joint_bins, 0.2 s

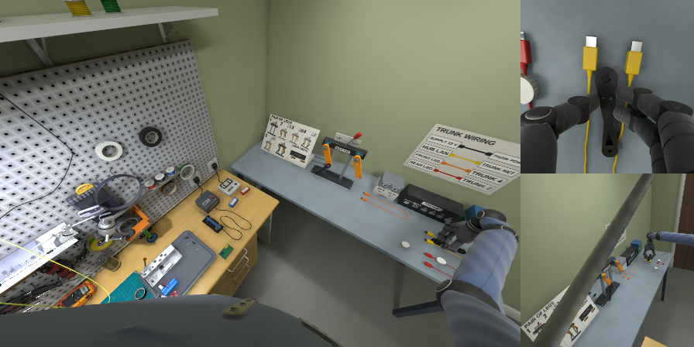R joints 34 26 30 45 -26 -86 2, 795 -794 22, 0 0 -100, 97 -26 0, 19, tips 0 -21 176, 15 20 178, -15 20 177. Torso joints 904. Base. Camera 132 17 960, 65 22 -73, 32 -95 -1

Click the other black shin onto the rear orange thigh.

128 128 128 128 128 128 128 5 128 134 123 128 123 125 128 123 125 128 128 128 128
